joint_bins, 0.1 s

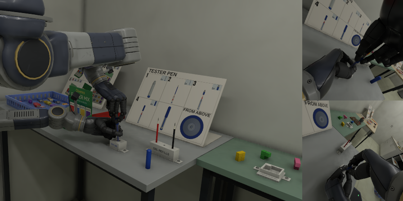R joints -15 93 -106 54 76 -112 143, 518 5 972, 4 -7 -100, 23 -97 8, 1, tips 15 38 124, 25 53 125, 6 54 125, -10 42 56, -22 42 51. L joints 61 22 -86 89 79 -24 22, 522 -10 918, 10 -96 -26, -99 -10 0, 0, tips 18 -44 121, 18 -49 122, 7 -45 62, -10 -43 55, -22 -42 51. Torso joints 592. Base. Camera -91 -660 1248, 75 63 -22, 65 -75 8

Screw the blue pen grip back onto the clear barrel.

122 128 122 111 141 125 140 0 127 124 130 129 131 129 128 130 129 128 128 128 128 128 128 128 128 128 128 127 128 129 0 128 128 128 128 128 128 128 128 128 128 128 128 128 128 128 128 128 128 128
